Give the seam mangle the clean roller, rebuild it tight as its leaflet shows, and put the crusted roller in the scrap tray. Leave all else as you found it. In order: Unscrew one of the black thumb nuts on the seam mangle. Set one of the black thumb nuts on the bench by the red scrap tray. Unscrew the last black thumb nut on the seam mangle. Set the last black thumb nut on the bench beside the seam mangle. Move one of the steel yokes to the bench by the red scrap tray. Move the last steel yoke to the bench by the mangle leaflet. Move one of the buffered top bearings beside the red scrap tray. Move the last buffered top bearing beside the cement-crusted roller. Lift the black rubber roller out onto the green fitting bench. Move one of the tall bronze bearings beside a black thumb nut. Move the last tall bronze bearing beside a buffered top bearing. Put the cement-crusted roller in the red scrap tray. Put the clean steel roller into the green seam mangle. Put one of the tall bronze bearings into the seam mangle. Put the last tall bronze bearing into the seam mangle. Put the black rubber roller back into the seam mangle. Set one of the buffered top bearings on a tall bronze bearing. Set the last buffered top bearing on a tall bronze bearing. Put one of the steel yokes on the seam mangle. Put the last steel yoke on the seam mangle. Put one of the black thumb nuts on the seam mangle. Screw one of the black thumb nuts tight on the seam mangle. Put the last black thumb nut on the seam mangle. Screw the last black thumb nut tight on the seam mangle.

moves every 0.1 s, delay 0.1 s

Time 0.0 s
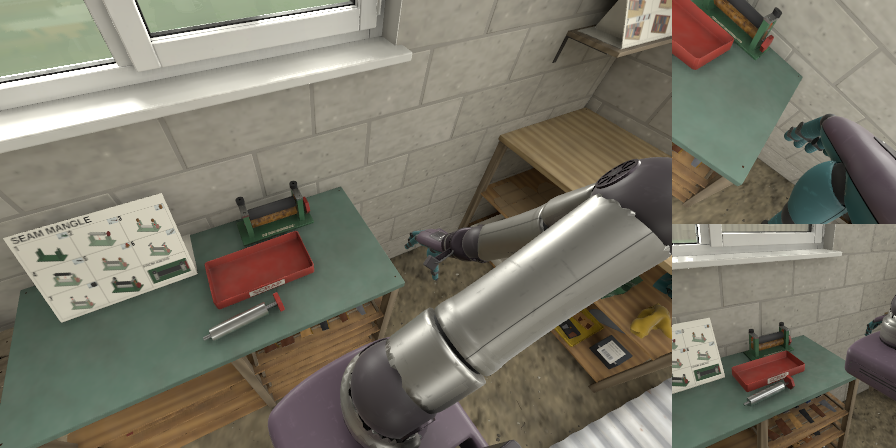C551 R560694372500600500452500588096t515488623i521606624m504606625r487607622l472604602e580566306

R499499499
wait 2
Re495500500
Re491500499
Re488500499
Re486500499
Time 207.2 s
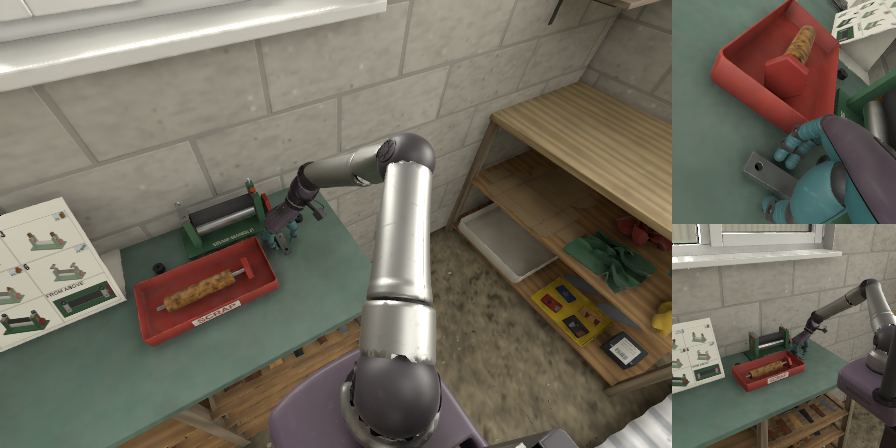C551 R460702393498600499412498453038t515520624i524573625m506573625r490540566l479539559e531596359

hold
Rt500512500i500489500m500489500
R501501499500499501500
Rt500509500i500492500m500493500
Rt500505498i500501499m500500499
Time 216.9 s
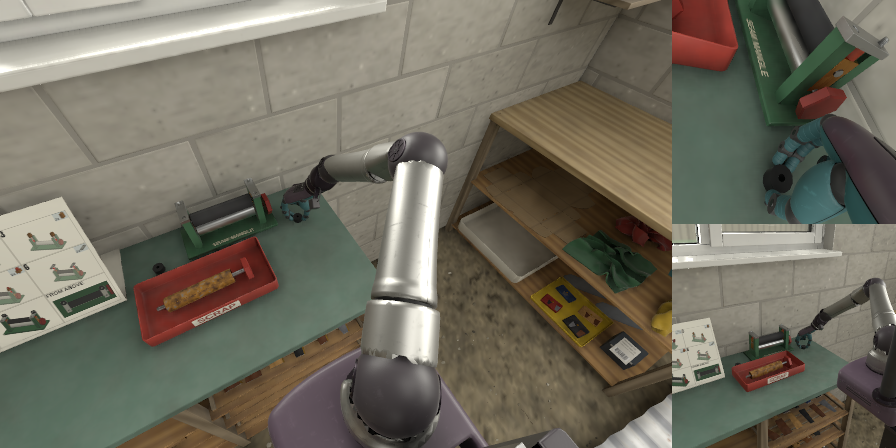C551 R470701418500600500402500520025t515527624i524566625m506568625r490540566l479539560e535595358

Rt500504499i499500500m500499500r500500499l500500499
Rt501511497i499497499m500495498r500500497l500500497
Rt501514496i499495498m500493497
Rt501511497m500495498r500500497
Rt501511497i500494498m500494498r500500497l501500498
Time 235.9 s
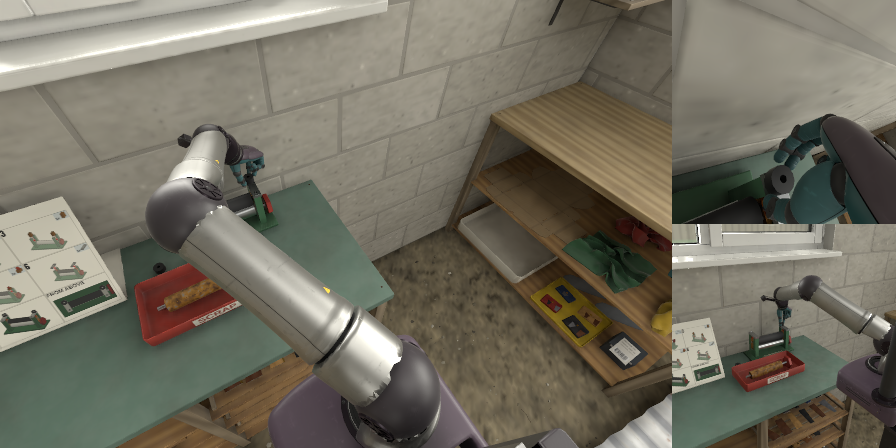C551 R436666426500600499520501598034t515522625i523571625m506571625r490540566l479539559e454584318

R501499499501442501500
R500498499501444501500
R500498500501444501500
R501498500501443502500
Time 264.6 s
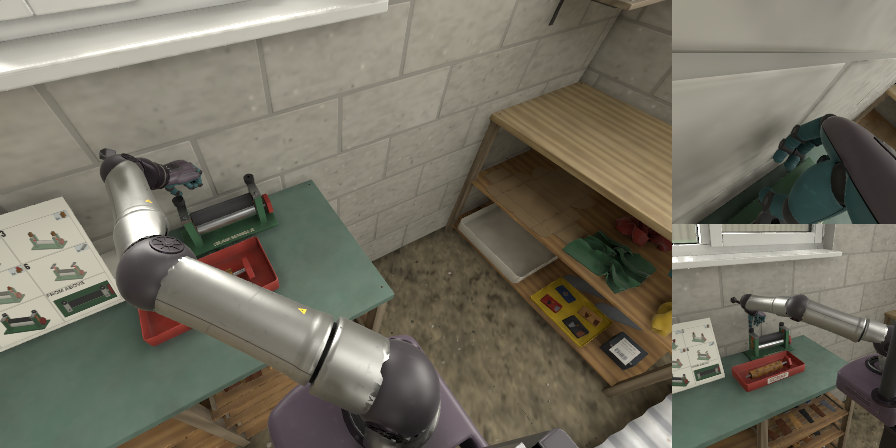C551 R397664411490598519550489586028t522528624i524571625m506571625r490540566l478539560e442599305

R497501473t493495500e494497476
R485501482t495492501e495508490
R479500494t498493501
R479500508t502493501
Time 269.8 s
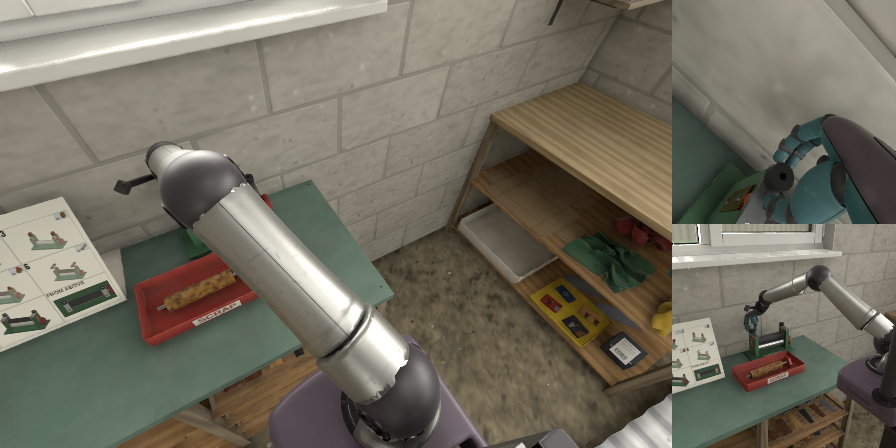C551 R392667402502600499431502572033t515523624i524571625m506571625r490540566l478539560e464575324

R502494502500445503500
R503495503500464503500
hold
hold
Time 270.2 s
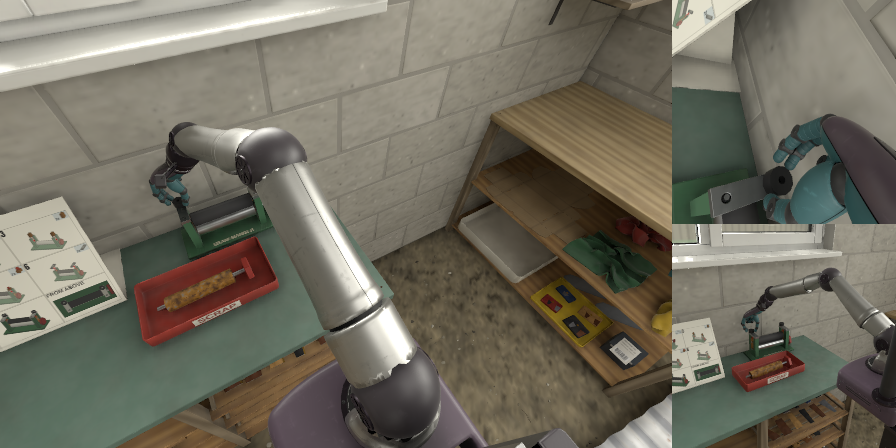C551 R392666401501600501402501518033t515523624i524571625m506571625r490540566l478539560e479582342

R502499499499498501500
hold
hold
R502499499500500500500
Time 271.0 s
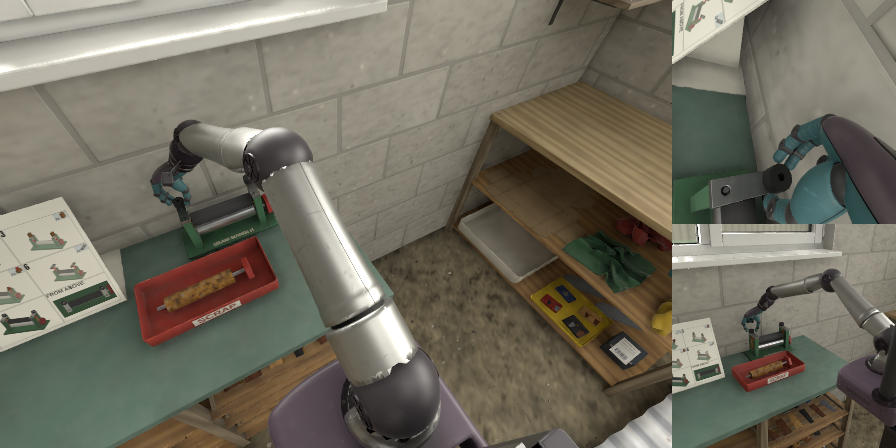C551 R392666401500600500402500519033t515523624i524571625m506571625r490540566l478539560e480582342

R502499499501558500500
R502498501501559500500
R501496502502560500500
R501495501502562500500
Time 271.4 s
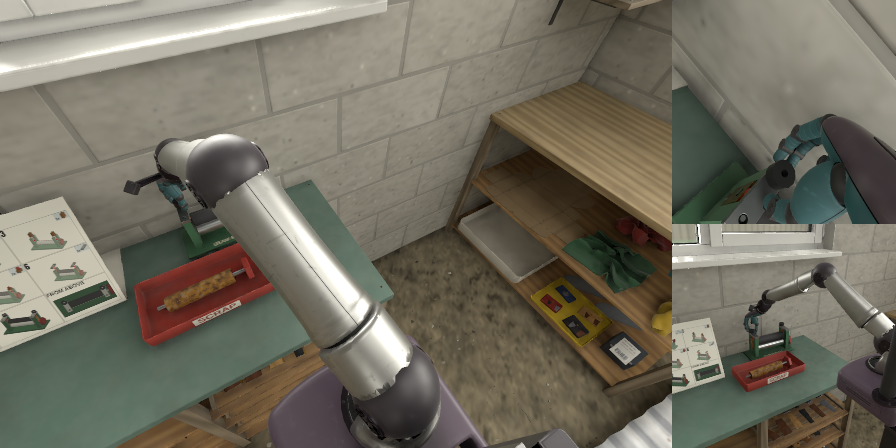C551 R393667401501600498433502574034t515523624i524571625m506572626r490540566l478539560e465574323

R500494501503564500500i499499500
R499494500503563499500
R499496499503559499500
R500498498502553499500
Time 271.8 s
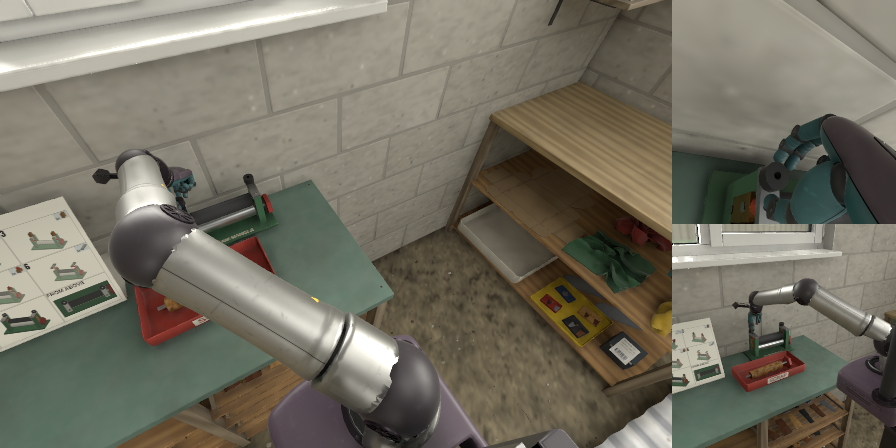C551 R393666402500600498498502600034t515523624i524571625m506571626r490540566l478539560e446587306

R502499497506538503500
R503499496512522507500
R504498496512509507500
R505498501
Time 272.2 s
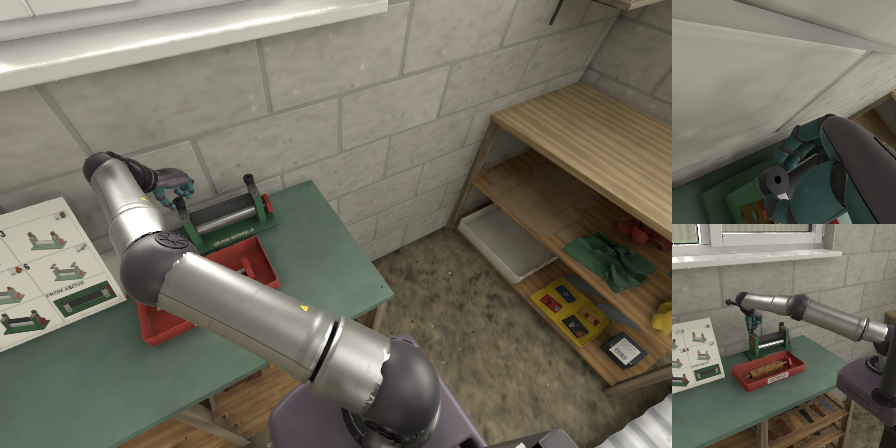C551 R393665402497600505545497589034t515523624i523571625m506571625r490540566l478539560e442600306

R501498512
R496500520501500500500
R497500524
R505501525t503505500
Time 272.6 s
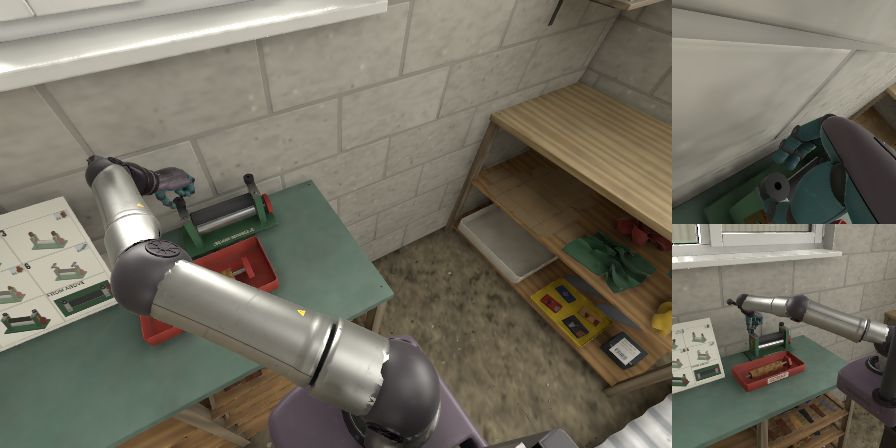C551 R392665405493599512548493588038t513518624i523571625m506571625r490540566l478539560e441601306

R517500519t502509500
R526500510t500511499
R527499496t496511499e496484479
R524500483t491507499
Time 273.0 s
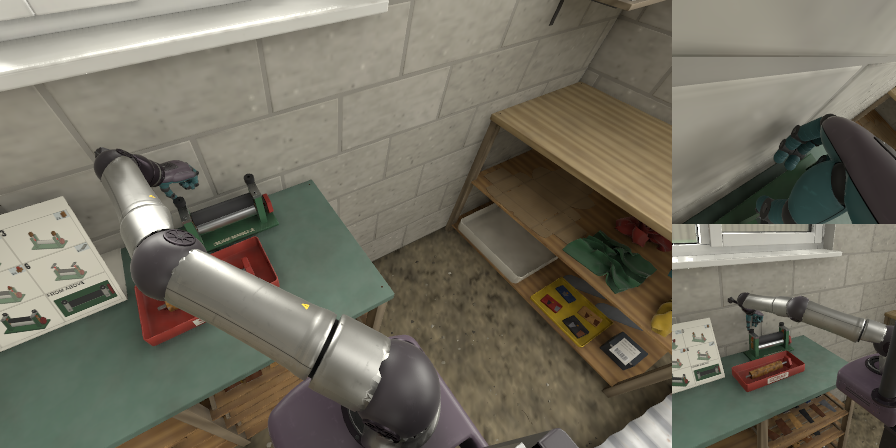C551 R395665411493599512548492587035t523521625i523571625m506571625r490540566l478539560e443602310

R512500475t493502500
R500499473t496498500
R489500481t498496500
R481500492t501495500
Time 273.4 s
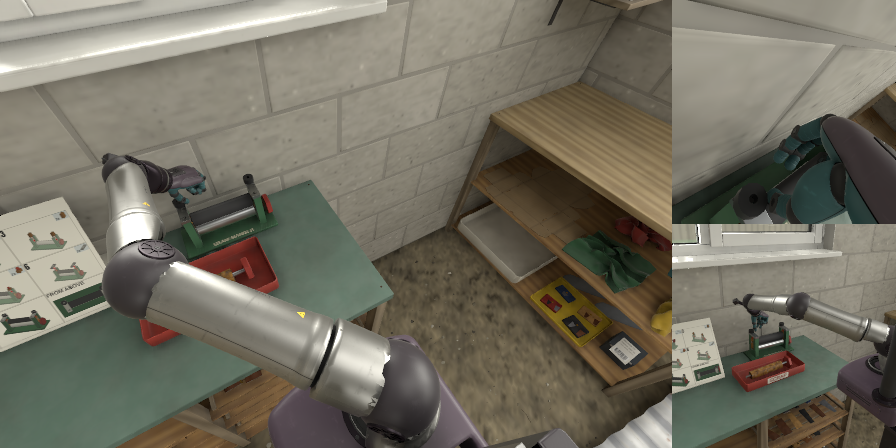C551 R399665405493599512548492588028t513528624i523571625m506571625r490540566l478539560e441597301

R479500505t502495501
R482500516t504497501
R490499523t509498501
R500500526t515502501
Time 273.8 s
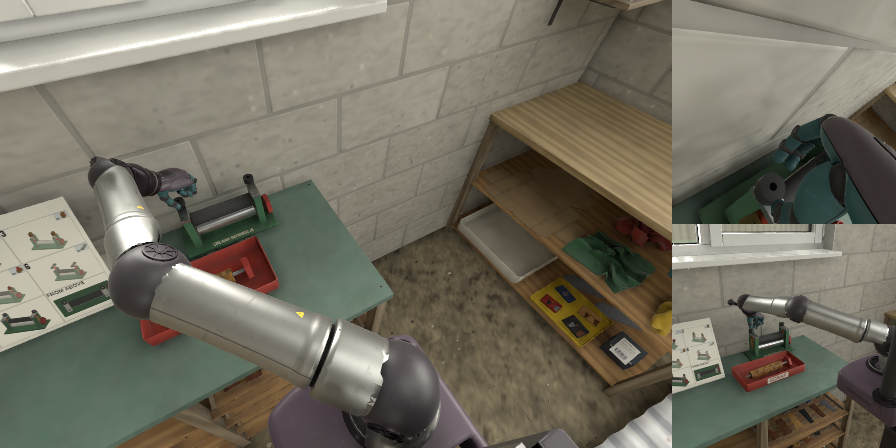C551 R393665405494599512548492588036t503520623i523571625m506571625r490540566l478539560e440601305

R510500521t522508501
R519501513t527516502
R522501501t530524501
R522501491t529531500
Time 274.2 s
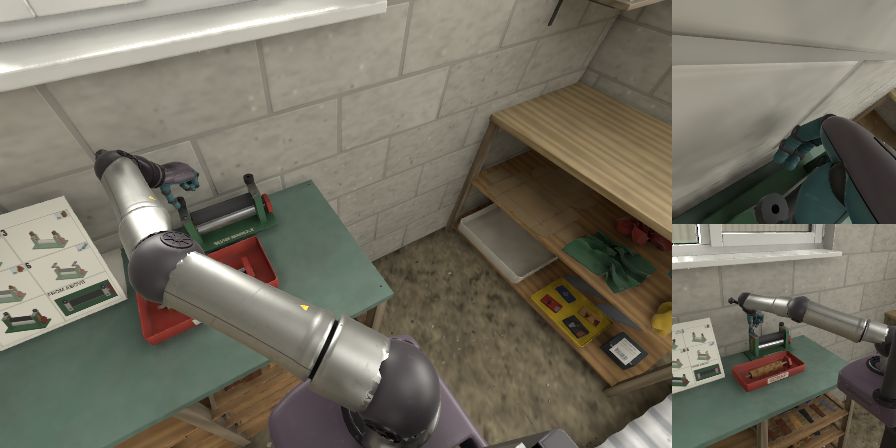C551 R395665410494599511547493588054t501502622i523571625m506571625r490540566l478539560e442602311

R513501484t525537497
R504501482t519539495
R493500488t512537493
R484499497t507532492
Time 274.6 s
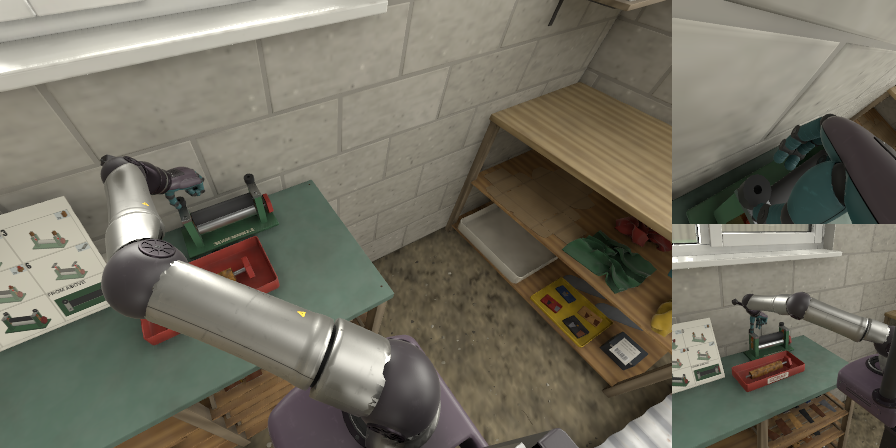C551 R399666404493599511546493588042t523514625i523571625m506571625r490540566l478539560e441596302

R481499510t506527492
R482498521t507523493
R490499529t512521493
R500500531t515519494
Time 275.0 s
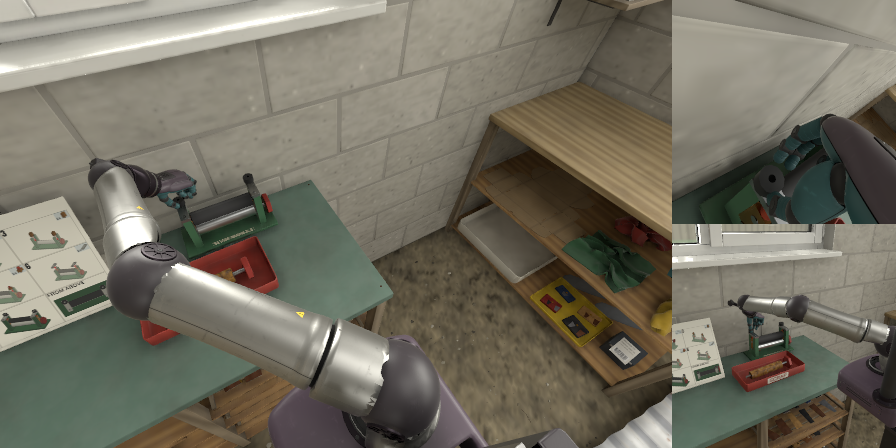C551 R393665404494599511547493588029t512527624i523571625m506571625r490540566l478539560e440600305

R513501524t516518494
R523502515t515517495
R527502502
R526503491t507521495
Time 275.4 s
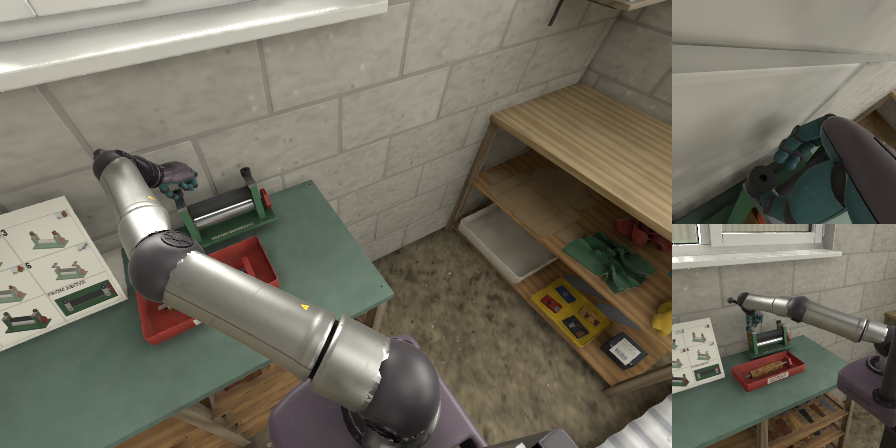C551 R394665410493599511546493588033t521523624i523571625m506571625r490540566l478539560e443602311

R518503485t505524494
R507502484t504528494
R494499491t506529493
R485499497t503525493
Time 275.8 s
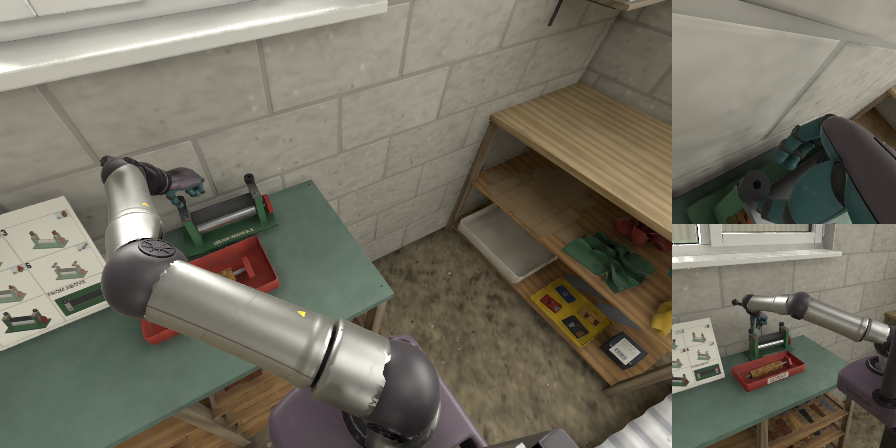C551 R399666404493599511547493588035t521521625i523571625m506571625r490540566l478539560e441596302

R483498500495501497500
R486497501489500494500t506517495
R491496501489487493500t509513496
R495496501493472495500t511509497e505484500
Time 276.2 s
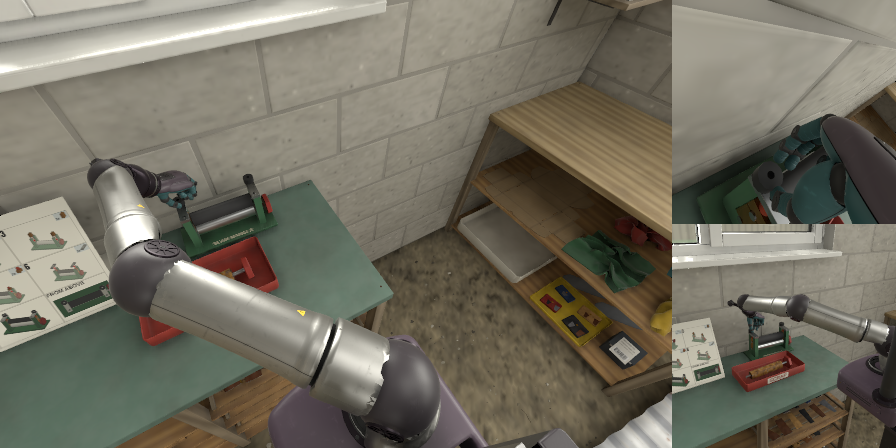C551 R394666402497600506547496588023t512533622i523571625m506571625r490540566l478539560e441600306

R497496501497458499500t513507498e506464485
R499496500499447501500t514505498e515450491
R501497501500440501500t512503499e529443510
R500498500501437501500t509502499
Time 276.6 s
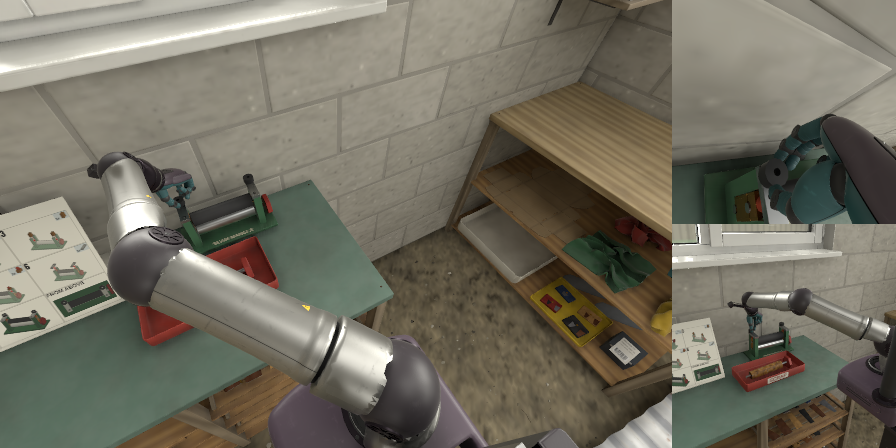C551 R393666402501600499508501600024t516532623i523572625m506571625r490540566l478539560e444591305

R501499499501438501500t505501500
R500498498501439501500t501499500i501498500
R500497498501439502500t498497501
R500495499501438502500t493493502i500497500m500499500
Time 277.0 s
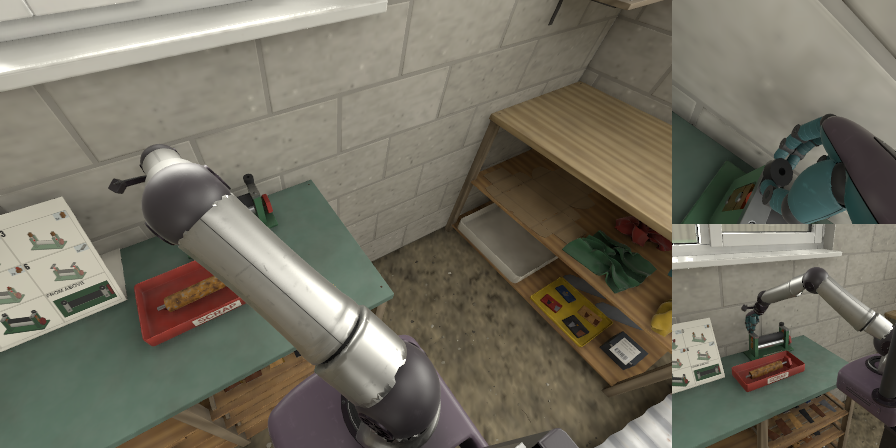C551 R393667401502600499441502580025t524532623i524573626m506572626r490540566l478539560e460575319

R501494500500436502500t492491502
R502494500500449503500t493493501
Rm500498499
R504497501499487502500i500501500
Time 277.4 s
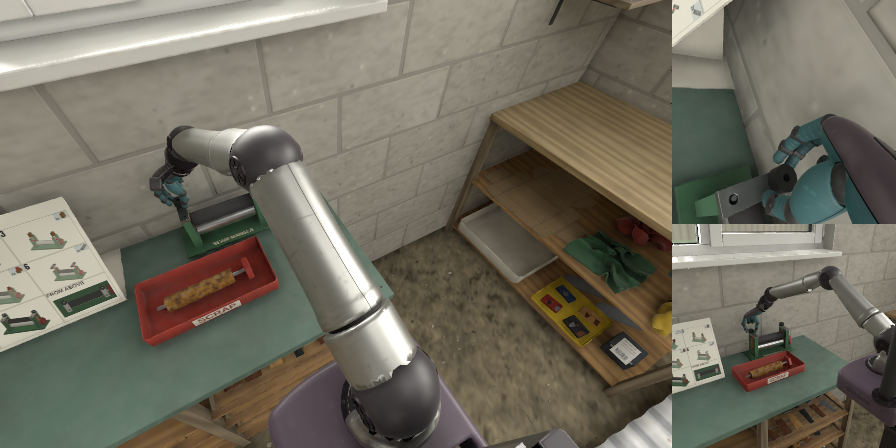C551 R392666401502600501403502523031t517524624i524570626m506571626r490540566l478539560e478580340

R502498499499496501500
hold
hold
hold
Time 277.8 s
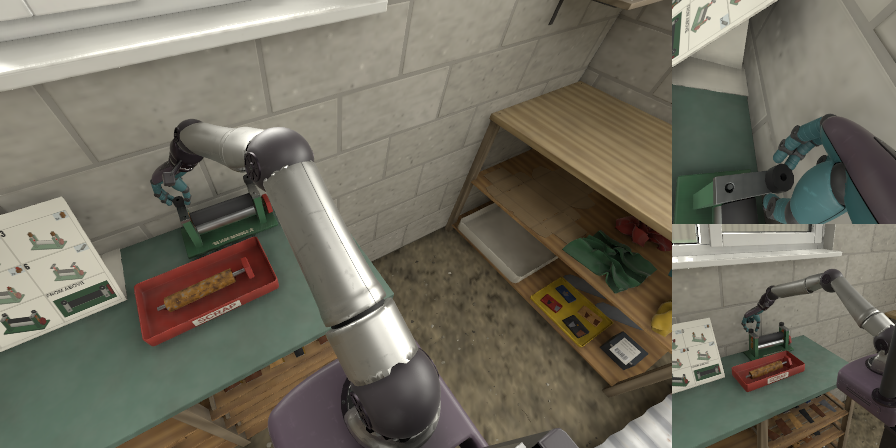C551 R393665401500600501401500512033t515523624i524571626m506571625r490540566l478539560e481583343

R501500501
R500500502500504500500
R500500501500522499500
R500500500500542499500
R501499498500555500500
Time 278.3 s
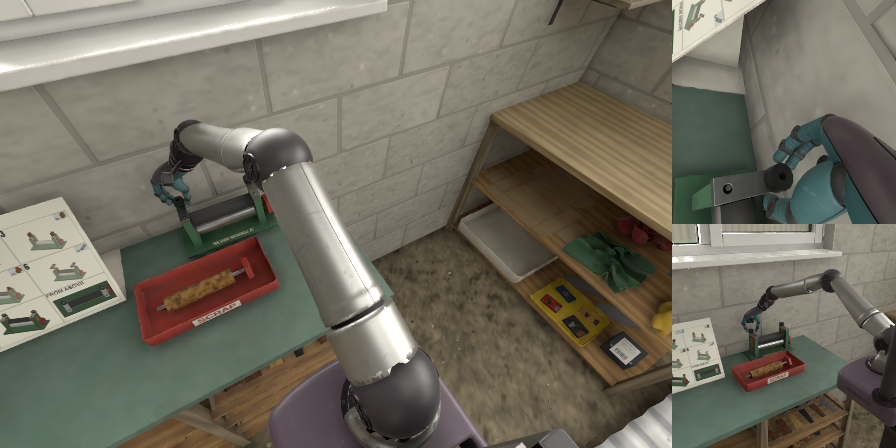C551 R392666402500600500402500519033t515523624i524571626m506570625r490540566l478539560e480582342

R502498499501560500500m500501500
R502498501501561500500
R502496502502561500500m500499500
R501495501502563500500
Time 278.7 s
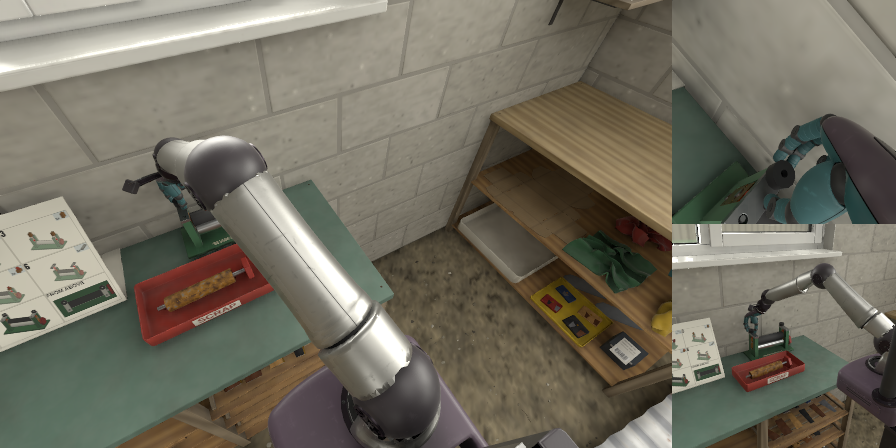C551 R393667402501600498434502575033t515523624i524571626m506572625r490540566l478539560e464575323

R500495500503565500500
R499495499503562500500
R499496498503555499500
R500498499502549499500
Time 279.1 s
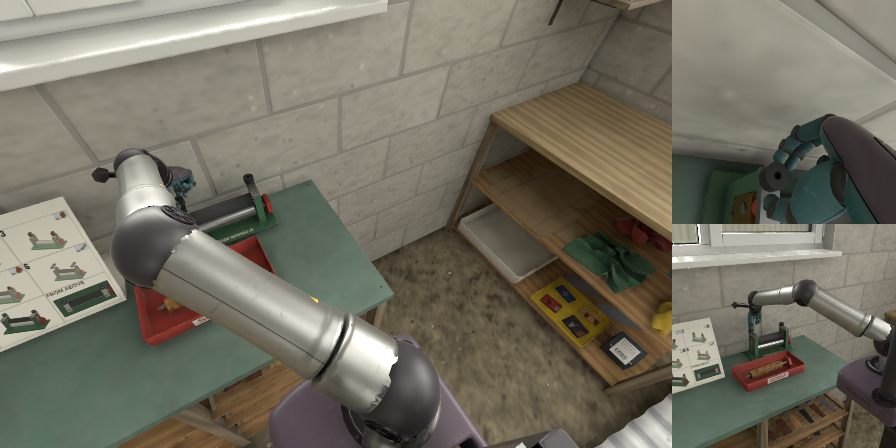C551 R393666403500600498500502600033t515523624i524571626m506571625r490540566l478539560e446588307

R501499498503540500500
R502500497506526504500
R503499495511512506500
R503497494514504508500e487492462
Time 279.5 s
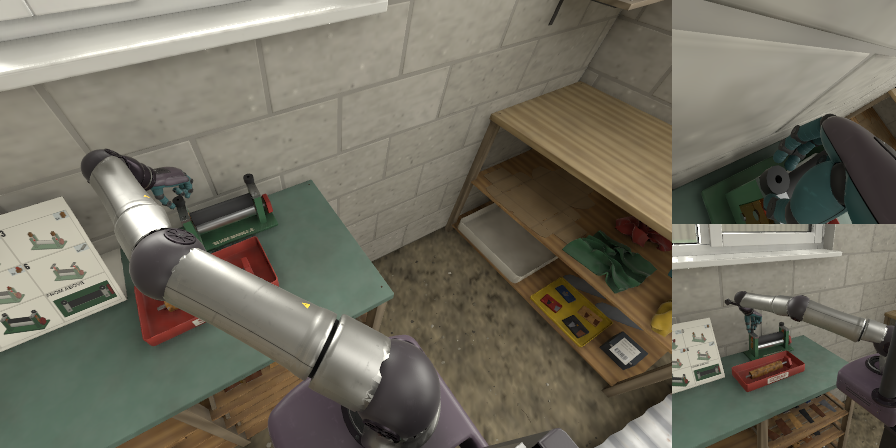C551 R392666402499600503547498588033t515523624i524571626m506571625r490540566l478539560e443603310

R505497496514501507500
R506498502
R504500508
R499499517
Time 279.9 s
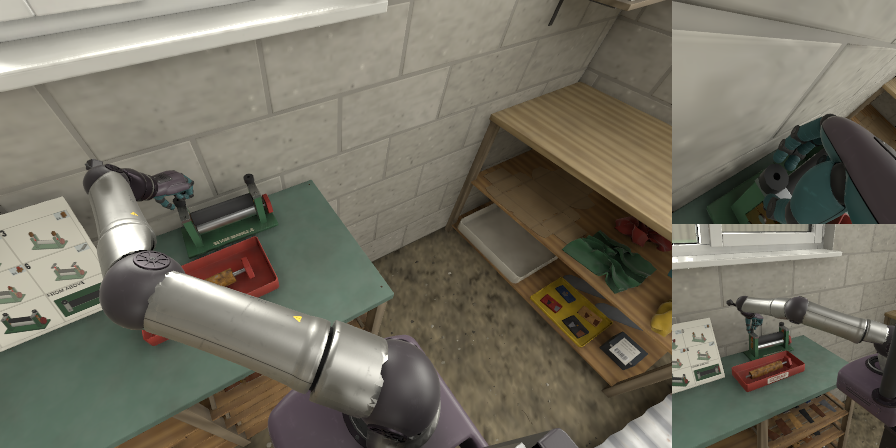C551 R393665402491598517551490586033t515523624i524571626m506571625r490540566l478539560e439600300

R496500522
R502500525
R511500523t503508499
R522500514t501510499
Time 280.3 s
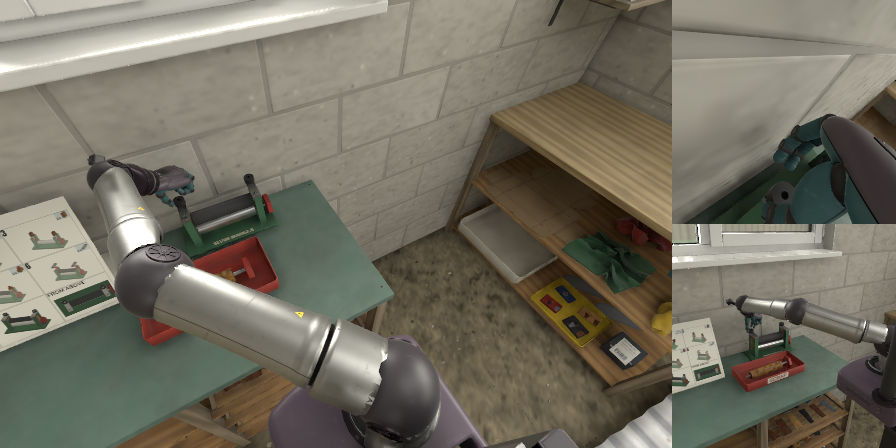C551 R391665408491598518551489586040t515516625i524571626m506571625r490540566l478539560e441604306

R528499503t499513499
R527499489t495512499
R521499479t489510499
R512499474t484508499
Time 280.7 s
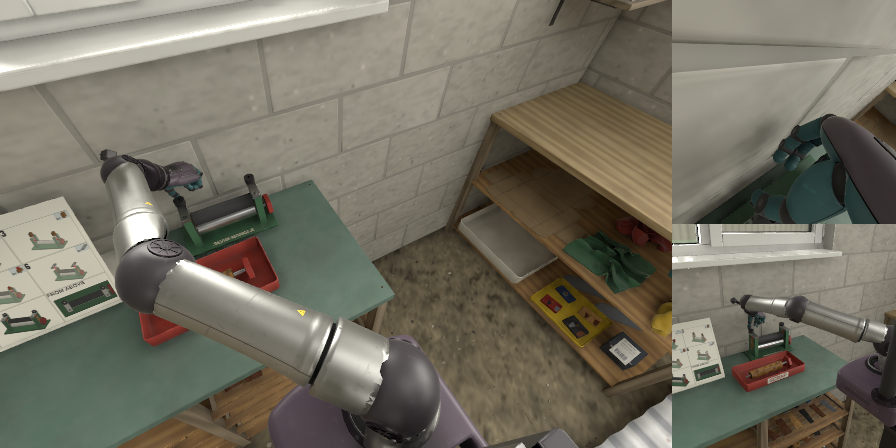C551 R397665410490598518551490585034t531522624i524571626m506571625r490540566l478539560e442600304

R504498475t479504500
R493500483t476500500
R486502494t473495501
R484503507t472490501
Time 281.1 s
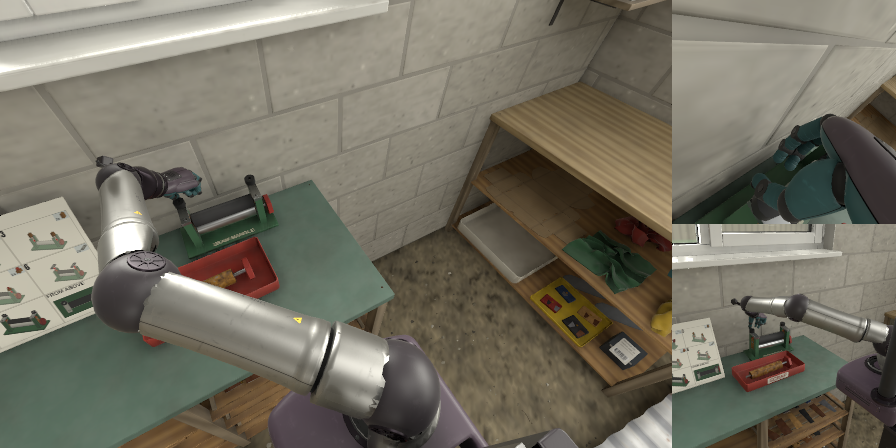C551 R397665404490598519552489585021t534535621i524571626m506571625r490540566l478539560e440598297

R489502515t472485502
R499501518t469482501
R511501516t471481500
R522503510t475482499
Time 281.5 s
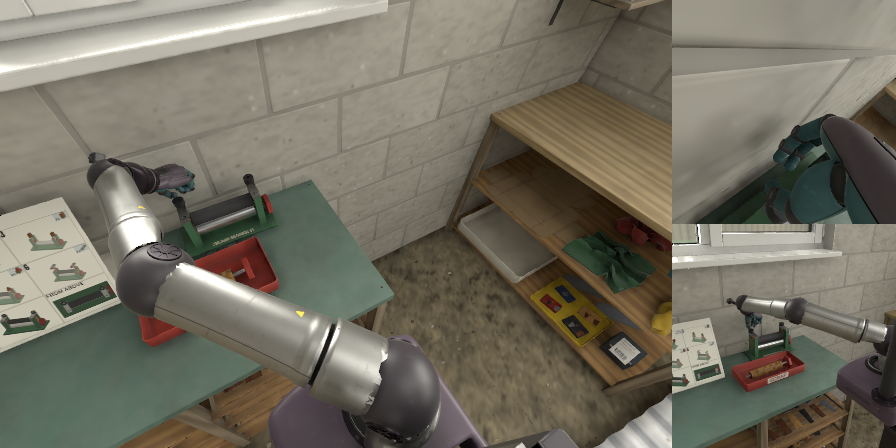C551 R392665409490598519551489585023t518533622i524571626m506571625r490540566l478539560e441603306

R528504500t477485497
R530505486
R525505476t472494496
R516505470t467496496
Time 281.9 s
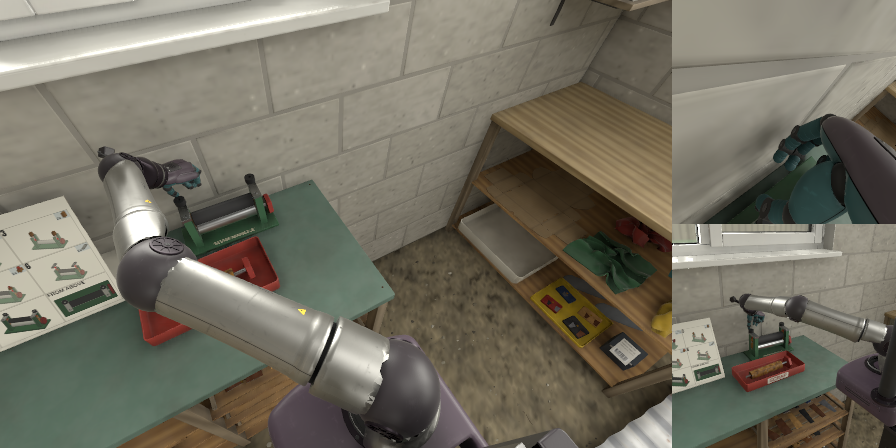C551 R396664411489597519552489585038t524518624i524571626m506571625r490540566l478539560e442600304

R505507473t464496497
R494511482
R487513493t464491497
R486513505t465486497
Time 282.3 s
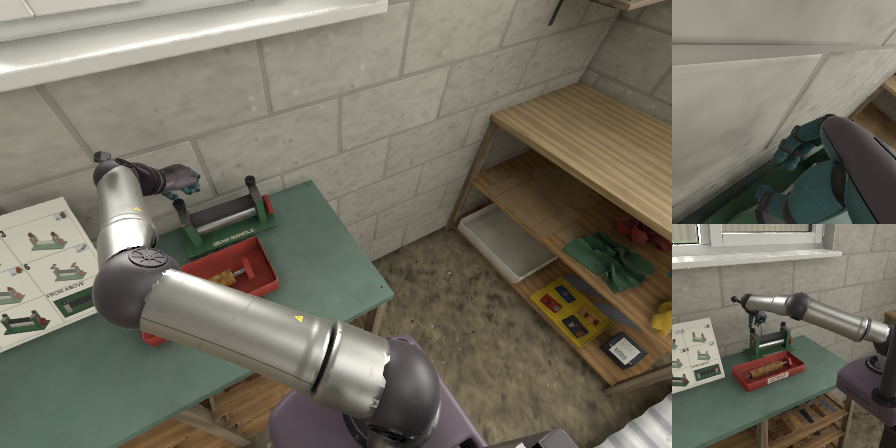C551 R396662405488597519552490585028t525528623i524571626m506571625r490540566l478539560e440597298

R488511509t468480498
R490508504t470477498
R493505494497498498500t472474498
R499503485493498496500t474472498
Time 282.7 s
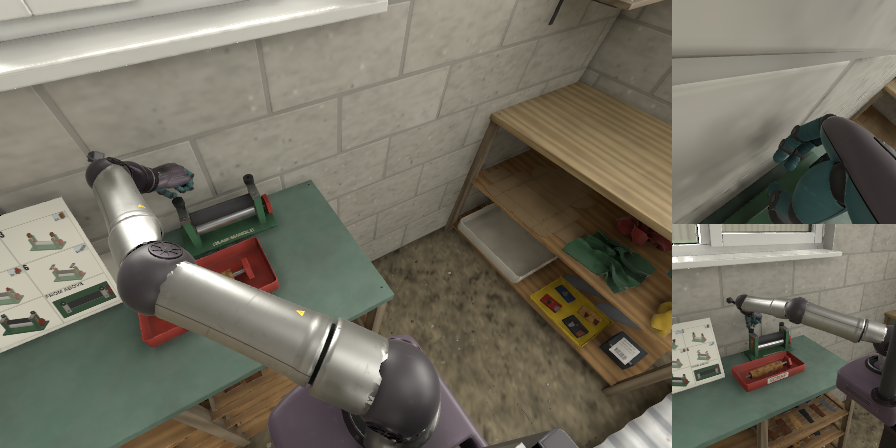C551 R391665408490598519552489585022t516534622i524571626m506571625r490540566l478539560e442603305

R505503481488499493500t477469499
R512505483485499491500t481475497
R510500490486494492500t511503503
R507500495490481495500t521516504
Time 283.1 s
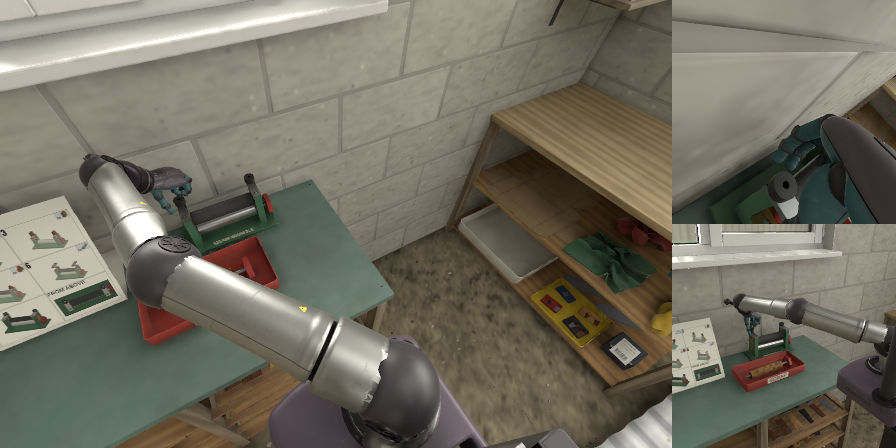C551 R391665404496600509551494586051t491505621i524571626m506571625r490540566l478539560e442604310

R504499497495469497500t520518503
R503498497499458499500t512512500e501459475
R502499497500449500500
R502500499500441500500
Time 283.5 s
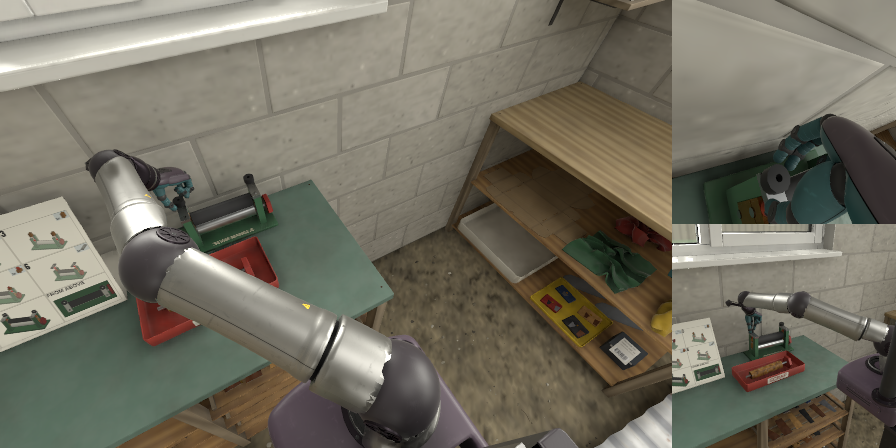C551 R392666402500600499523501597035t513521625i524571626m506571625r490540566l478539560e443596307

R503500499500438501500
R503500499501438501500
R501498499501438502500
R500496499501438502500
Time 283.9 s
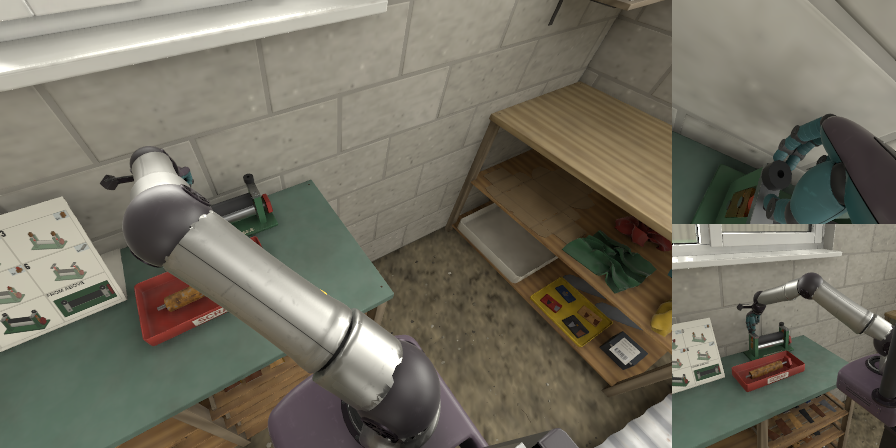C551 R393667402502600498456502590033t515523624i524571626m506571625r490540566l478539560e454578313

R500496500500437502500
R500495501500437502500
R501495501500451503500
R503495502
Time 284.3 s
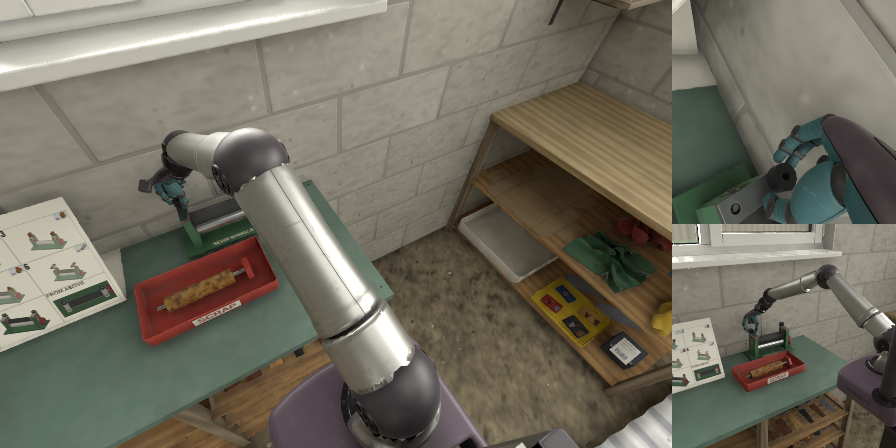C551 R392667401503600500408503538033t516523624i524571626m506571625r490540566l478539560e475578336

hold
hold
R502499500500499501500
hold
